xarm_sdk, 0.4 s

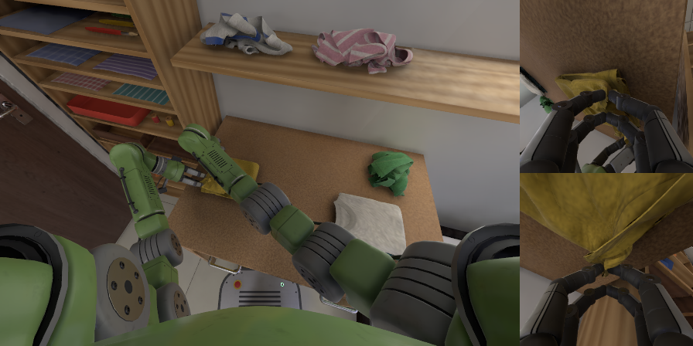R 632 201 858, 53 0 -85, -36 91 -22, 1, tips 19 -9 145, 18 8 144, -18 5 143, -18 -5 143. L 484 233 859, 12 -65 -75, 58 66 -48, 0, tips 18 8 145, 18 -8 145, -18 -5 143, -18 5 143. Base. Head 0 57. Camera 103 3 1500, 54 0 -84, 0 -100 0
right.set_servo_cartesian([631.8, 201.1, 857.9, -165.5, 28.7, -151.5])
right.set_gripper_position(5)
right.move_thumb(19.0, -9.2, 145.0)
right.move_index(18.4, 7.5, 144.2)
right.move_middle(-18.4, 4.6, 143.3)
right.move_ring(-18.4, -5.2, 143.3)
left.set_servo_cartesian([484.2, 233.5, 859.0, -147.5, 27.4, 154.6])
left.set_gripper_position(0)
left.move_thumb(18.0, 8.1, 144.7)
left.move_index(18.4, -7.8, 144.6)
left.move_middle(-18.4, -4.7, 143.1)
left.move_ring(-18.4, 5.1, 143.0)
base.move(0.0, 0.0, 0.0)
head.move(0.0, 57.3)

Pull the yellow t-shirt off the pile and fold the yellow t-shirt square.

right.set_servo_cartesian([631.3, 205.3, 852.5, -167.9, 28.9, -151.2])
right.set_gripper_position(41)
right.move_thumb(18.7, -13.9, 145.6)
right.move_index(18.4, 12.6, 145.3)
right.move_middle(-18.4, 12.7, 145.3)
right.move_ring(-18.4, -13.3, 145.4)
left.set_servo_cartesian([487.1, 238.0, 856.2, -149.9, 27.9, 153.5])
left.set_gripper_position(47)
left.move_thumb(18.0, 14.2, 146.1)
left.move_index(18.4, -12.9, 145.7)
left.move_middle(-18.4, -12.8, 145.7)
left.move_ring(-18.4, 13.2, 145.6)
